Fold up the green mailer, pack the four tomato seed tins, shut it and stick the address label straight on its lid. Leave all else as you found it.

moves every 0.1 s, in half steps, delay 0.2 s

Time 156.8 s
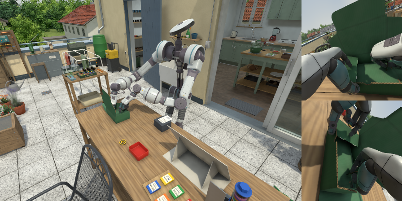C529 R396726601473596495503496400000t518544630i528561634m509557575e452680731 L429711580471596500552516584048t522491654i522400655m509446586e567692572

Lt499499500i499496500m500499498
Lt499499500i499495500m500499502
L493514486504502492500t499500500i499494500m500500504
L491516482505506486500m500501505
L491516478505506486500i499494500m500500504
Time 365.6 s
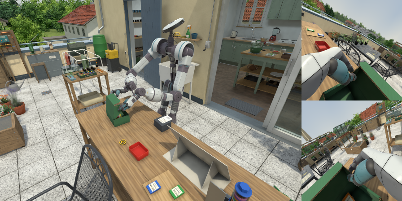C529 R400692597457552427414499550003t523544653i530568654m506566653e436674736 L429691550416553487485501599000t523456653i525433656m509445579e567704634

R522542507 L515542519e544506488
R522548507 L513548520
R516548505e510514508 L511548516t499490497i502513496m500499500
R512544504e508510506 L506544512
R504534504e504506508 L504532504
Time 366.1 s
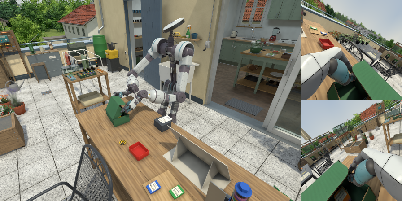C529 R406702601457552427414499550003t521544653i531569655m506566653e439678739 L435700554416553486484501599000t522456653i525433656m509445579e577706634

R498524506e502504510 L504526498
R496512504e500500506 L500514496
Ri499490497e498498502
hold
hold
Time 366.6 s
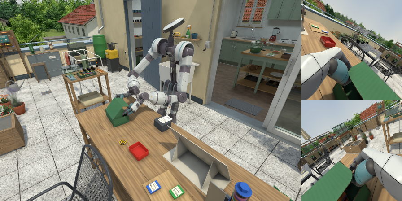C529 R407707602457552426413499550003t521543653i530568655m506566652e440679741 L437705553416552486484501599000t522456653i525435655m509444579e579707634

R498502500500500500500 L494504502
hold
hold
Rt502508498m500502502
hold
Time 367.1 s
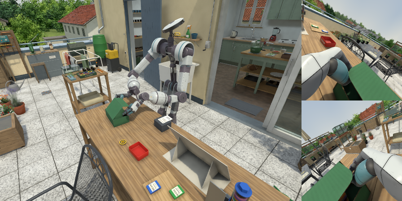C529 R407707603456552426414499551003t521542653i530567655m506565652e440679740 L437705553416552487485500599000t522456653i525435655m509444579e579707634

R498502500500500500500 L492498502500502500500
hold
R500502498
hold
R500504498t501505499i500495498
R500508498502496498500t500501500i500499500m500499500 L496502504
